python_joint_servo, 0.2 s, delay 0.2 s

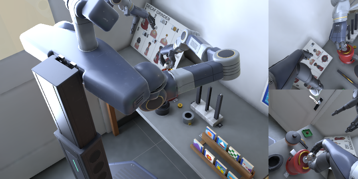R joints 26 93 -105 82 123 -47 -48, 479 1 974, 0 -1 -100, 1 100 -1, 27, tips 14 25 124, 24 67 125, 6 67 125, -10 43 56, -22 41 51. L joints 49 69 -55 100 68 -89 3, 516 189 1094, 0 0 -100, -83 56 0, 96, tips 15 12 123, 21 -106 124, 4 -106 125, -13 -107 122, -28 -104 102. Torso joints 621. Base. Camera -432 -672 1981, 48 50 -72, 65 -75 -8
right.servo_j([0.459, 1.622, -1.839, 1.436, 2.139, -0.820, -0.840])
right.gripper.move(0.027)
right.move_thumb(0.014, 0.025, 0.124)
right.move_index(0.024, 0.067, 0.125)
right.move_middle(0.006, 0.067, 0.125)
right.move_ring(-0.010, 0.043, 0.056)
right.move_little(-0.022, 0.041, 0.051)
left.servo_j([0.849, 1.199, -0.967, 1.742, 1.190, -1.545, 0.058])
left.gripper.move(0.096)
left.move_thumb(0.015, 0.012, 0.123)
left.move_index(0.021, -0.106, 0.124)
left.move_middle(0.004, -0.106, 0.125)
left.move_ring(-0.013, -0.107, 0.122)
left.move_little(-0.028, -0.104, 0.102)
torso.move(0.621)
base.move(0.000, 0.000, 0.000)

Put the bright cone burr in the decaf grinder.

right.servo_j([0.451, 1.568, -1.852, 1.409, 2.113, -0.812, -0.877])
right.gripper.move(0.012)
right.move_thumb(0.015, 0.037, 0.121)
right.move_index(0.023, 0.062, 0.124)
right.move_middle(0.006, 0.061, 0.123)
right.move_little(-0.021, 0.041, 0.052)
